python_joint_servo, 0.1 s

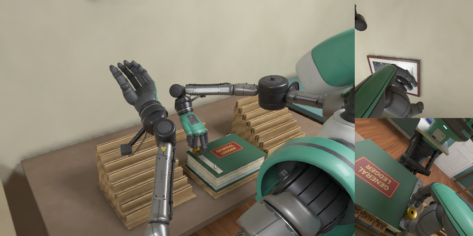R joints 91 5 -97 35 119 -110 -137, 522 -70 100, -1 2 -100, -98 19 2, 35, tips 15 22 124, 23 72 126, 6 72 126, -10 40 66, -22 39 59. L joints 33 55 -19 129 -17 -31 -65, 558 233 469, 65 23 73, -62 71 32, 34, tips 15 -22 125, 21 -71 125, 4 -72 126, -13 -72 121, -28 -74 110. Torso joints 257. Base. Camera -57 666 738, 59 -64 -48, -73 -69 2
right.servo_j([1.593, 0.085, -1.695, 0.609, 2.080, -1.912, -2.384])
right.gripper.move(0.035)
right.move_thumb(0.015, 0.022, 0.124)
right.move_index(0.023, 0.072, 0.126)
right.move_middle(0.006, 0.072, 0.126)
right.move_ring(-0.010, 0.040, 0.066)
right.move_little(-0.022, 0.039, 0.059)
left.servo_j([0.582, 0.965, -0.339, 2.258, -0.289, -0.535, -1.141])
left.gripper.move(0.034)
left.move_thumb(0.015, -0.022, 0.125)
left.move_index(0.021, -0.071, 0.125)
left.move_middle(0.004, -0.072, 0.126)
left.move_ring(-0.013, -0.072, 0.121)
left.move_little(-0.028, -0.074, 0.110)
torso.move(0.257)
base.move(0.000, 0.000, 0.000)

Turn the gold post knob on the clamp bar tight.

right.servo_j([1.597, 0.037, -1.712, 0.551, 2.045, -1.951, -2.455])
right.move_index(0.023, 0.071, 0.126)
right.move_little(-0.021, 0.039, 0.059)
left.servo_j([0.584, 0.965, -0.341, 2.257, -0.288, -0.535, -1.142])
left.move_middle(0.004, -0.073, 0.126)
